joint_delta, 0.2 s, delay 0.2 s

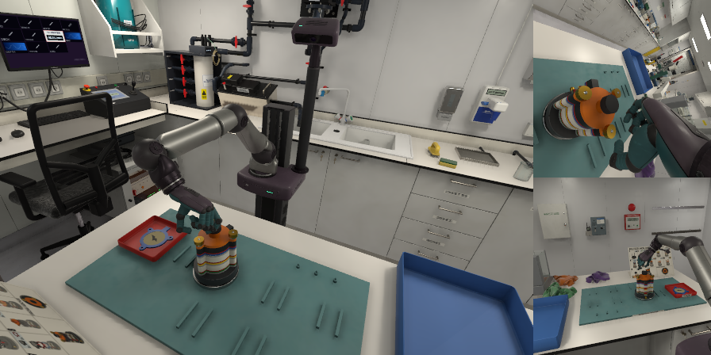R joints -1 51 -5 41 45 93 -128, 682 113 198, 31 16 -94, -48 88 -1, 20, tips 17 22 106, 17 72 108, 7 43 74, -10 40 66, -21 39 60. Torso joints 695. Base. Camera 1087 473 661, -81 -35 -47, -43 90 6

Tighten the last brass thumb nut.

R506522507480497521479501t500500500i500501500m500500500r500500499l499500499
